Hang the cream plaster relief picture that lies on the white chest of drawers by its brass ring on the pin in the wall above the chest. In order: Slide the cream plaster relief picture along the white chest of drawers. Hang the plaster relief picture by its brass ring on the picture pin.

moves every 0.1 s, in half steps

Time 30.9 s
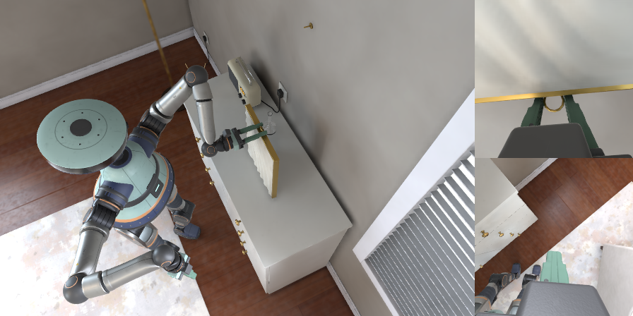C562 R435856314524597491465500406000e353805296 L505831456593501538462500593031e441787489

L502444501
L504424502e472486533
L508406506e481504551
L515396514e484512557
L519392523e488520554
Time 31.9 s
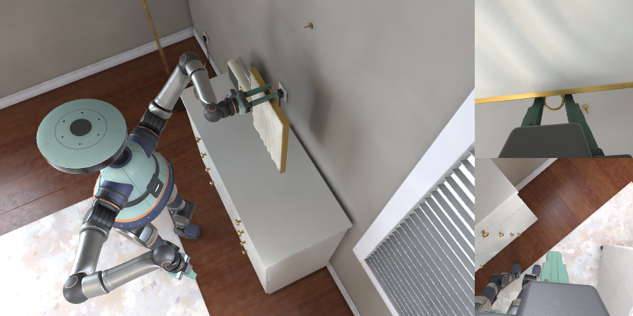C562 R435856314524597491465500406000e353805296 L514783469592501539461500592031e432791510

L536394561e492502512
L540402561e491492504
L543406565e493490496
L543424565501498498500e497492492
L546438564
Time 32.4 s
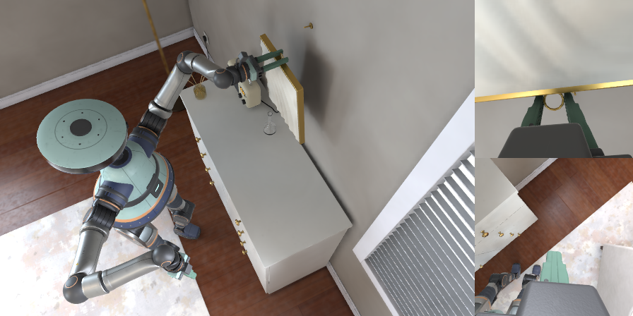C562 R435856314524597491465500406000e353805296 L526758487591501541459500591031e431790511

L541462555
L536480548
L527492539
L520496531
L512498520
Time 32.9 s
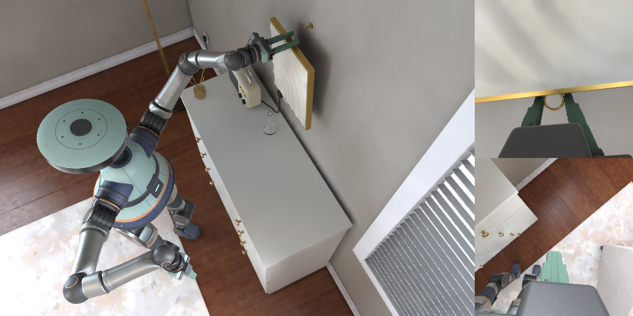C562 R435856314524597491465500406000e353805296 L535753500591501541459500591031e432792511

L506498510
L502496505
hold
L496496498501500498500
hold
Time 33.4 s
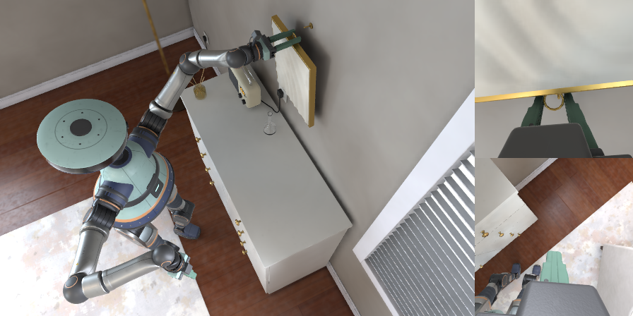C562 R435856314524597491465500406000e353805296 L536753501591501541459500591031e433792511

hold
hold
hold
hold
hold
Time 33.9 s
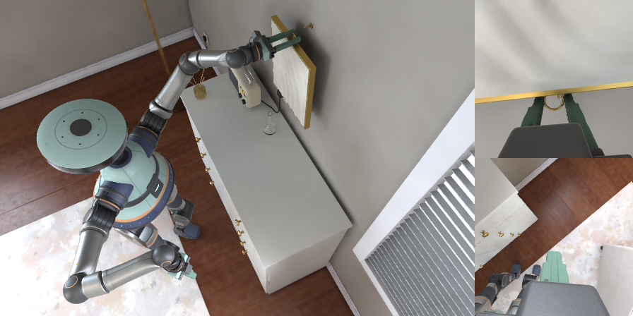C562 R435856314524597491465500406000e353805296 L536753501591500541459500591031e433792511

hold
hold
hold
hold
hold
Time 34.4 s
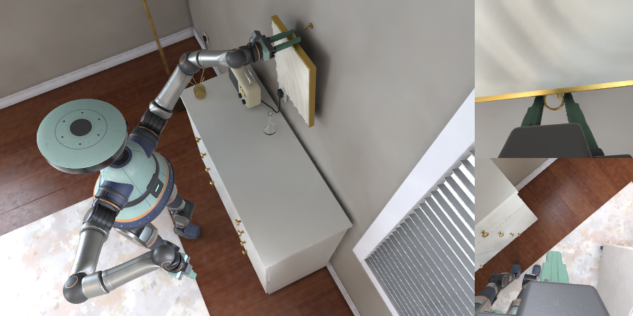C562 R435856314524597491465500406000e353805296 L536753501591500541459500591031e433792511

hold
hold
hold
hold
hold
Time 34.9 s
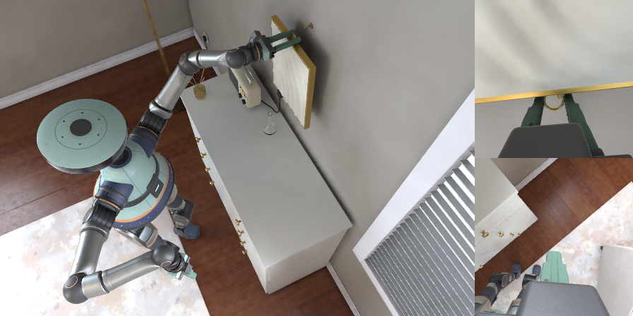C562 R435856314524597491465500406000e353805296 L536753501591500541459500591031e433792511

hold
hold
hold
hold
hold
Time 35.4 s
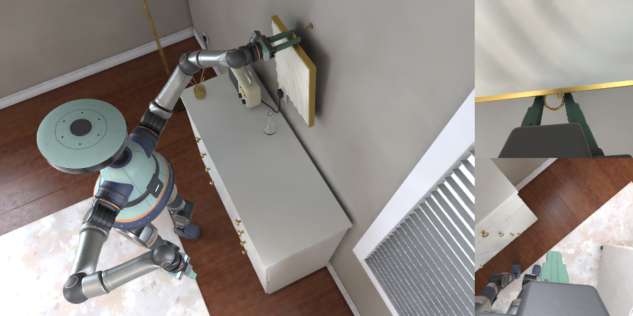C562 R435856314524597491465500406000e353805296 L536753501591500541459500591031e433792511

hold
hold
L501492503
L504486509
L509482514
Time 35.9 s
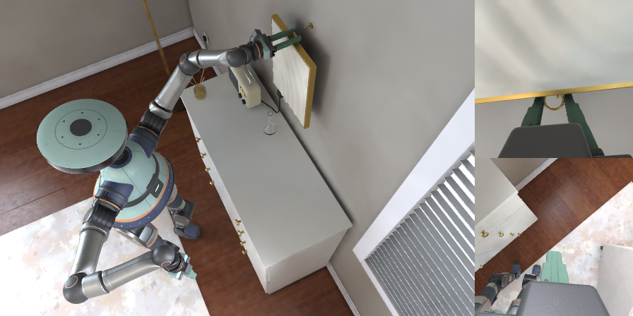C562 R435856314524597491465500406000e353805296 L537752502591501541459500591031e433792510

L511480514
L515482514
L518488514
L521494511
L522496509
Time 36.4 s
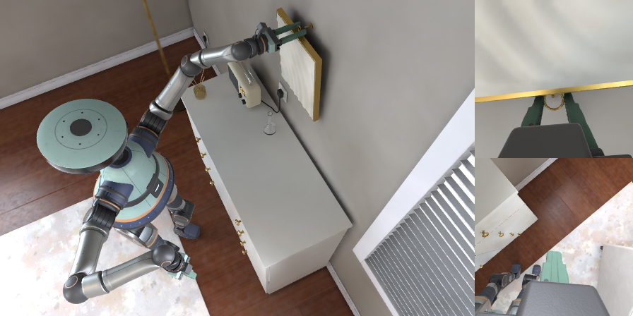C562 R435856314524597491465500406000e353805296 L542749506591501541459500591031e435791507

L520496510
L516498508
L512502506
L512504504
L507508504
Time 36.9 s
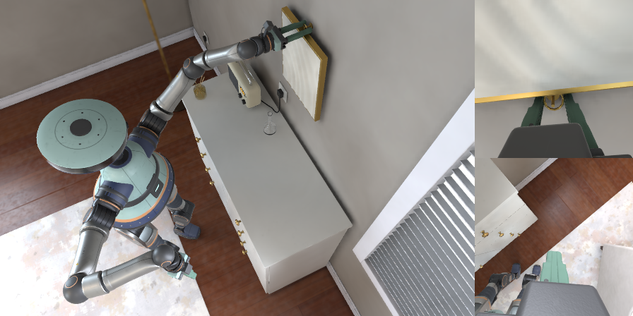C562 R435856314524597491465500406000e353805296 L547750509591501541459500591031e437791504

L504508502
L500508500
L498508499
L500508500
hold
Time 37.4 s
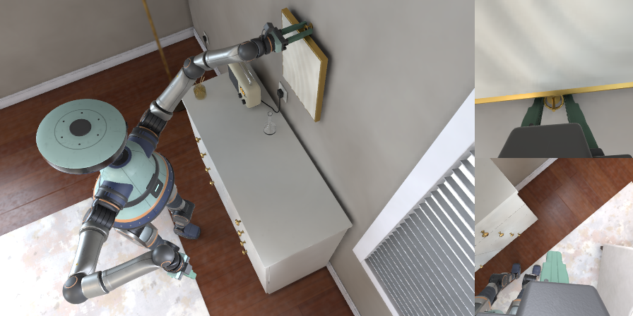C562 R434856314524597491465500406000e353805296 L547751509591499541459500591031e437792505

hold
L500498500500500500500
hold
hold
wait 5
L498500499500500500517
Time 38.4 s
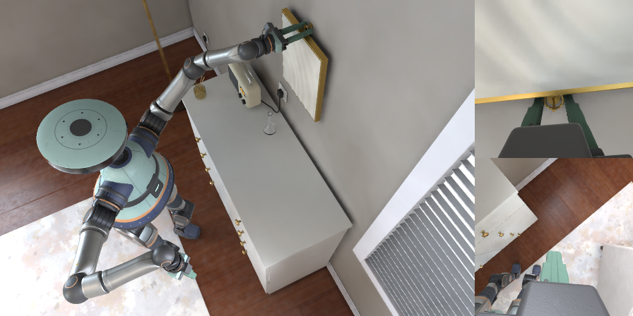C562 R435856314524597491465500406000e353805296 L547751509591499541459500591031e437792505

hold
hold
hold
hold
L492506498
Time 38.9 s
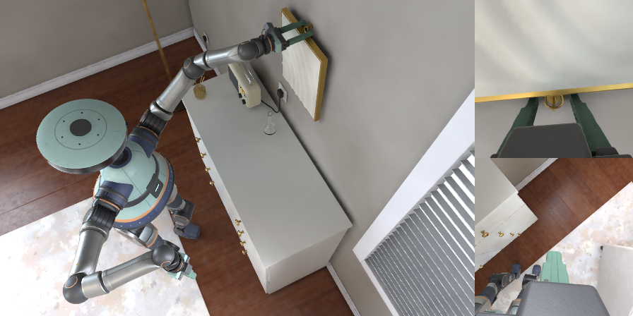C562 R435856314524597491465500406000e353805296 L547752509591499541459500591048e437792505

L480510492499500502500
L461506484
L444502473
L429500468
L422498464
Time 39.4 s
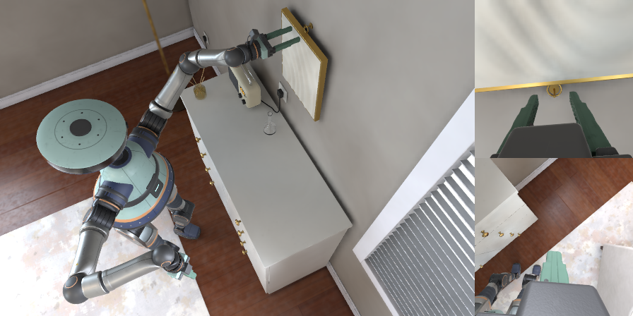C562 R434856314524597491465500406000e353805296 L532753502591500541459500591048e432793513

L427500467
L438500472
L460500482
L477502488
L489500495
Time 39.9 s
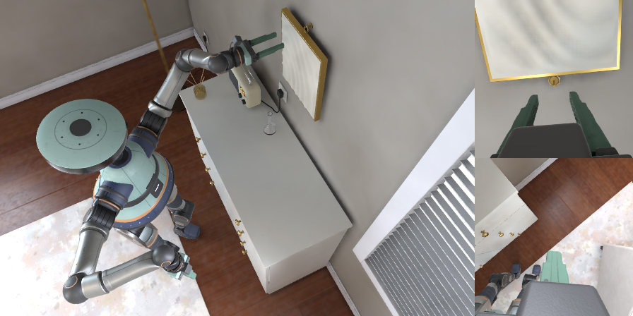C562 R435856314524597491465500406000e353805296 L520753497591500541459500591048e428794517

hold
L500500500
hold
hold
hold
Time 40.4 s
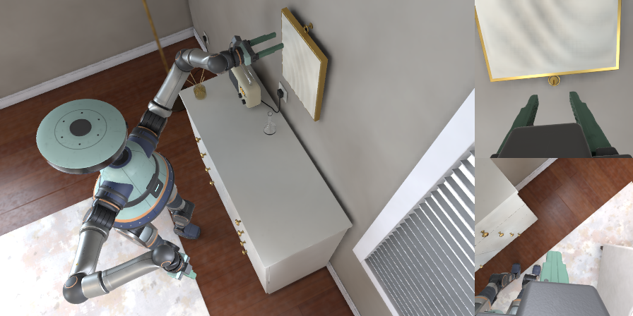C562 R435856314524597491465500406000e353805296 L520753497591500541459500591048e428794517

hold
hold
hold
hold
hold
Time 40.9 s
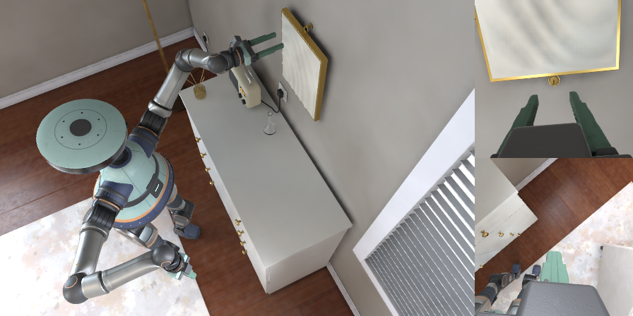C562 R435856314524597491465500406000e353805296 L520753497591500541459500591048e428794517

done
